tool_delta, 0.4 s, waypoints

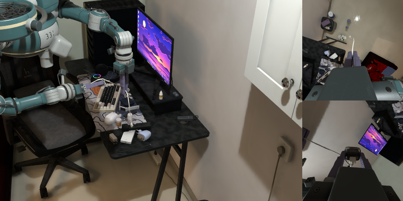R -209 873 1488, 70 14 70, -67 47 58, 41. L -87 852 1399, 0 100 -1, -67 0 -74, 3. Camera 2156, 1 54 84, 100 -3 0

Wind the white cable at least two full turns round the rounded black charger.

R499500500500500396491 L474502533500493499503
